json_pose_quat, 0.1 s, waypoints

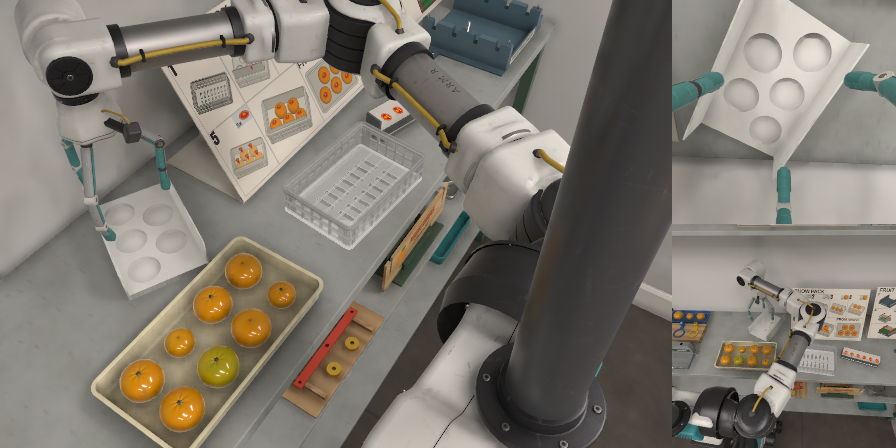R 652 -61 954, -1 0 -100, 38 93 0, 125, tips 0 -69 199, 60 34 199, -60 34 199. Base. Camera 15 230 1628, 39 -52 -76, -79 -61 1
{"arm": {"position": [0.652, -0.061, 0.954], "rotation": [0.005, -0.193, -0.981, 0.000], "gripper": 0.125, "thumb": [0.000, -0.069, 0.199], "index": [0.060, 0.034, 0.199], "middle": [-0.060, 0.034, 0.199]}, "base": [0.000, 0.000, 0.000]}

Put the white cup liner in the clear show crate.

{"arm": {"position": [0.656, -0.065, 0.953], "rotation": [0.001, -0.194, -0.981, 0.002], "gripper": 0.124, "index": [0.060, 0.035, 0.199], "middle": [-0.060, 0.035, 0.199]}}
